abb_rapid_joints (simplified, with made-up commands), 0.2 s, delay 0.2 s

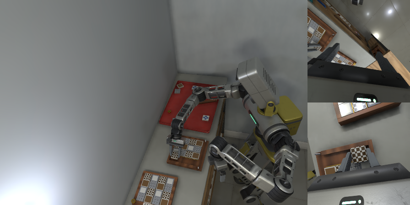R joints 74 31 -78 79 -98 61 -12, 571 -71 65, 26 42 -87, 85 -53 0, 44. L joints 120 50 -92 103 -67 106 -125, 402 221 298, 0 0 -100, 0 100 0, 110. Torso joints 407. Base. Camera 649 830 1466, -2 -71 -71, -97 19 -16
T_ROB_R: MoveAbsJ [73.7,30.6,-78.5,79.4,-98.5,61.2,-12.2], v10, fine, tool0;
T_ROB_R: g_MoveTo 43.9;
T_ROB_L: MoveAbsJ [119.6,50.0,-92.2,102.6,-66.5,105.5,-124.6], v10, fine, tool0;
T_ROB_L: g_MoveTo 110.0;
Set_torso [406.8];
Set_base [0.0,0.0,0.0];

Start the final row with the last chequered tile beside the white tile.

T_ROB_R: MoveAbsJ [73.4,30.4,-78.3,79.3,-98.1,60.9,-13.2], v10, fine, tool0;
T_ROB_R: g_MoveTo 35.0;
Set_base [-0.3,0.0,0.0];
